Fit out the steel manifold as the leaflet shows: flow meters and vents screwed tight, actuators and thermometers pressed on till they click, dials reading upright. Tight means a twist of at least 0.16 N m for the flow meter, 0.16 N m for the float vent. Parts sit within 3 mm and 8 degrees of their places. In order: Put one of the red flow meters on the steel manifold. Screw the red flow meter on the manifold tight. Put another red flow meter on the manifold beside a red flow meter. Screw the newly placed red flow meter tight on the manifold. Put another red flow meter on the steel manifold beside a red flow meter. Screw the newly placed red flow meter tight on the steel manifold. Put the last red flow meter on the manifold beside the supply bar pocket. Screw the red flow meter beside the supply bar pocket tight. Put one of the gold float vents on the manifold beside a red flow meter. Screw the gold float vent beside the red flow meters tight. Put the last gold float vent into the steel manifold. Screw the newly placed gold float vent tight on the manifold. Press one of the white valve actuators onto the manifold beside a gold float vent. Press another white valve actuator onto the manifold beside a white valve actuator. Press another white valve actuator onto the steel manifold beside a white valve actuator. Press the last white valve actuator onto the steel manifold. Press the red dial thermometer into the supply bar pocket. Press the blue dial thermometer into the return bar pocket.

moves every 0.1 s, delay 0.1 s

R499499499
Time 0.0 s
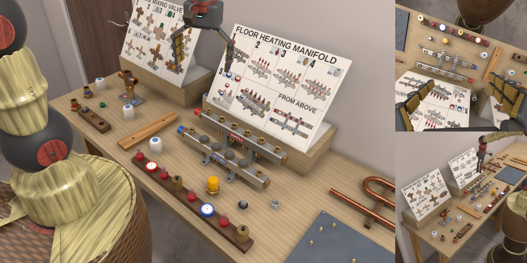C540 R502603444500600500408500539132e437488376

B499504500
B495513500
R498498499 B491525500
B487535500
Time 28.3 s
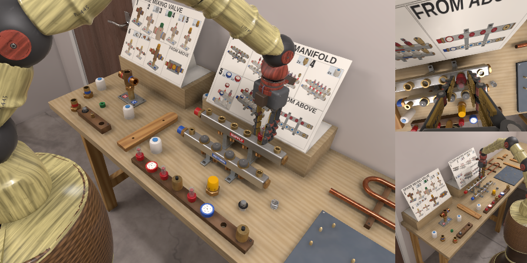C540 R549655430500600500567500426033e468527394

R498498500500439499500
R498497500500439500500
R498497500500439500500
R499498499500439500500
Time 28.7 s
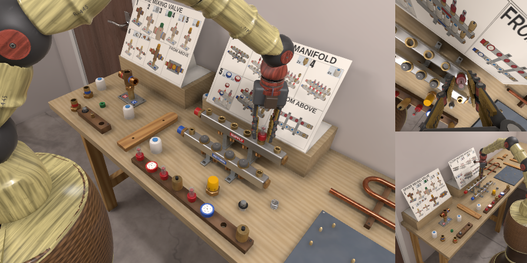C540 R549654430500600500600500501033e468527394

R499498499500439500500
R499498499500439500500
R499498499500442500467
R498498499500460500500
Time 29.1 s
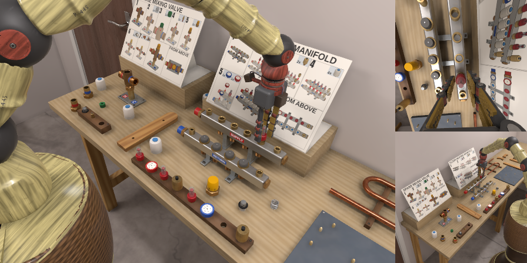C540 R549654430500600500565500576033e468527394

R499498499500480500500
hold
R499498500500503500500
R499498500500524500500
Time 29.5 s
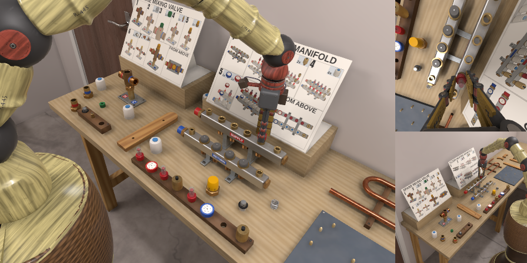C540 R549654430500600500532500595026e468527394

R499498500500547499500
R499498500500560499500
R499498500500562500500
R499498500500562500500
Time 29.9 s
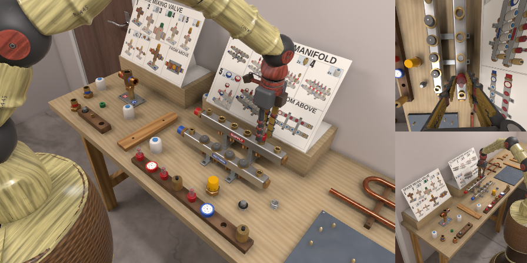C540 R549655430500600500576500565025e468527394

R499498500500560500500
R499498500500550500500
R499498500500537500500
R499498500500521500500
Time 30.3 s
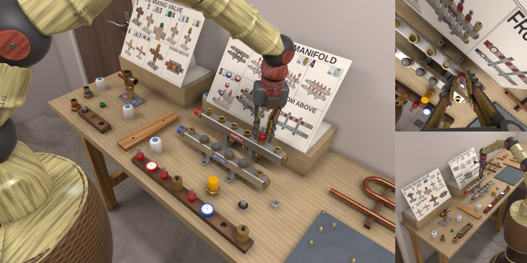C540 R549655430500600500600500491025e468527394

Re505497503
hold
hold
hold
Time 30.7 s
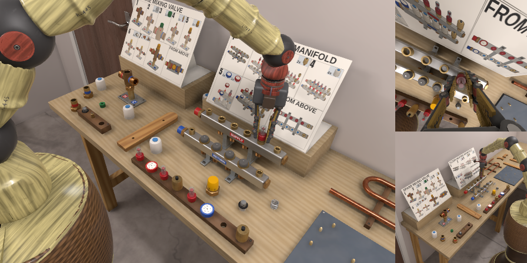C540 R549655430499600500597501474025e469527395

R499498499501501499510
R499498499501501499508
hold
hold
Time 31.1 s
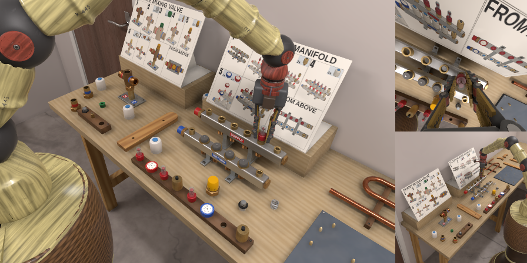C540 R549655430500600500597500474025e468526394

hold
hold
hold
hold
R498498500
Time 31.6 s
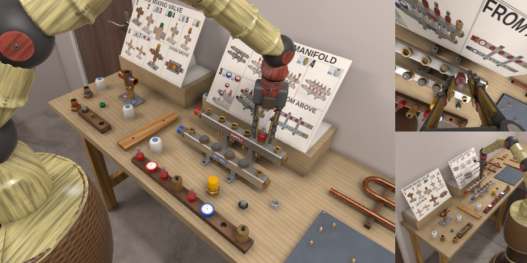C540 R549655430500600500596500473033e468526394

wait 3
R498488499
R498477499500500500509
R498461499
R493456496499498500500
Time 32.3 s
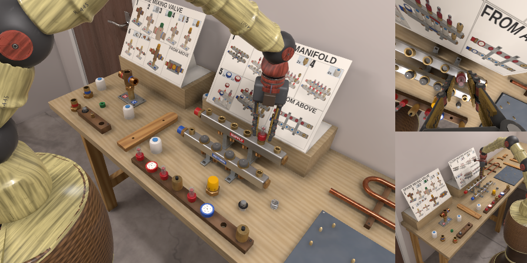C540 R549651430500600500596500473033e467524394

R479463485500490500500
R462479473500481501500
R449492463500472501500
R444497459499466500500
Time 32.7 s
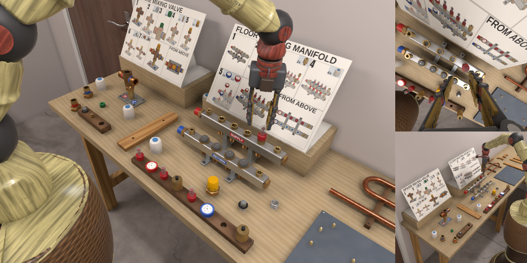C540 R542638425500600500599500486042e458514389

R441503457499463500500
R442507458499462501500
R442513459499462501500
R444519460499463501500
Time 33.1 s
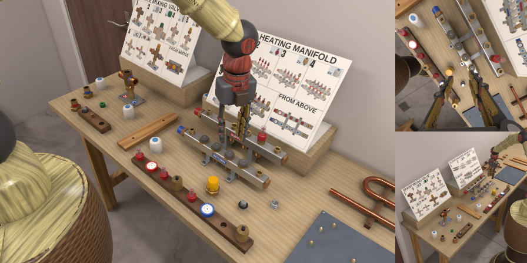C540 R519639409501600500594499535042e442502380

R448529463499463501500
R455538467499463501500
R468542477499462501500
R481540486499464501500
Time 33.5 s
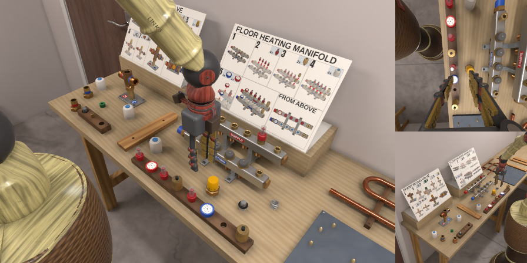C540 R498650394501600500564499577042e434500374

R492529494500471500500
R495517497500480500500
R497505499500489499500
R497500499
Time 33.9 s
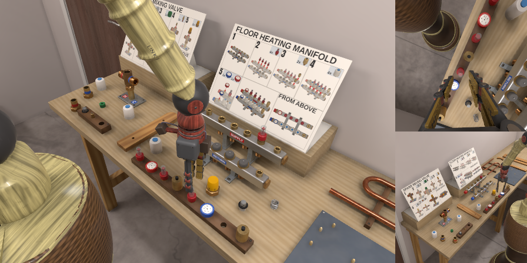C540 R494663390500600500527500596042e440505375

hold
hold
hold
hold
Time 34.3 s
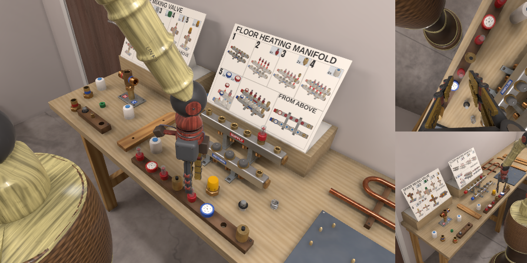C540 R493663390500600500524500597042e440505375

R499509499
R499521499
R499532499
R500534500500500500500
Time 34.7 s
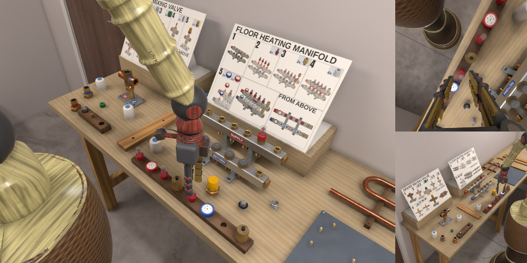C540 R493668390500600500524500597042e443507376

R499527500
R497516499500500500460
R498505499500500499460
R498501499500500499460
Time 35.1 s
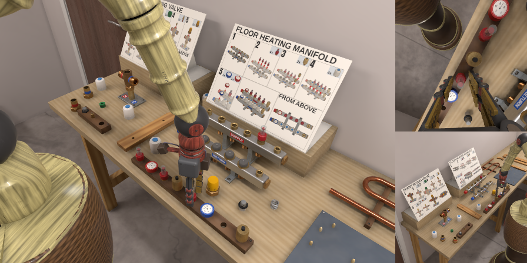C540 R493679390499600500524501597042e451514378

hold
R500499500500500500460
hold
hold
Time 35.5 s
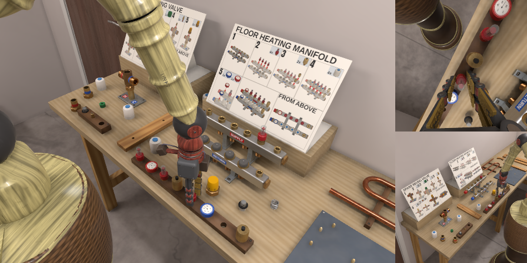C540 R493680390500600500524500597027e452515378

hold
hold
hold
hold
